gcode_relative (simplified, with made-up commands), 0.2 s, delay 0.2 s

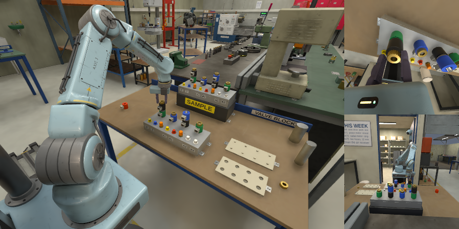R 585 147 157, 0 0 -100, 55 -83 0, 35. Base. Camera -3 -343 572, 67 50 -55, 60 -80 0

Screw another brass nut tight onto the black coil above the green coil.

G91 G1 X2.2 Y6.3 Z0.1 A-0.1 B-0.1 C23.7 S34.7
